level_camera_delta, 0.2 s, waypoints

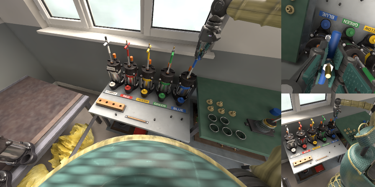R 353 321 572, -1 100 -1, -96 -1 29, 12. Base. Camera 822, 0 77 64, 100 0 0

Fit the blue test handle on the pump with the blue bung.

R531504535500500499495 B500500500
